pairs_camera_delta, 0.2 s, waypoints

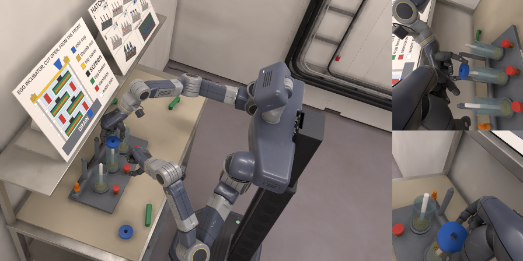R -333 40 1606, -9 82 57, -92 15 -37, 33, tips 15 12 125, 15 76 125, 7 45 63, -10 42 56, -21 38 54. L -240 131 1482, -71 42 57, 13 87 -47, 25, tips 14 -19 124, 15 -75 126, 7 -44 74, -10 -40 66, -21 -39 60. Base. Camera 2344, 17 -64 -75

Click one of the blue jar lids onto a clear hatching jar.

R: position x=+0 y=+2 z=+2 grip=-15 thumb thumb_x=+1 thumb_y=+24 thumb_z=-4 index index_x=+3 index_y=-24 index_z=-5 middle middle_x=+0 middle_y=+0 middle_z=+0 ring ring_x=+0 ring_y=+0 ring_z=+0 little little_x=+1 little_y=+0 little_z=+0 | L: position x=+0 y=+0 z=+0 rotation rx=-0.1 ry=+0.0 rz=+0.0 grip=-1 thumb thumb_x=+0 thumb_y=+0 thumb_z=+0 index index_x=+0 index_y=+0 index_z=+0 middle middle_x=+0 middle_y=+0 middle_z=+0 little little_x=+0 little_y=+0 little_z=+0 | base forward=+0 left=+0 turn_left=+0.0
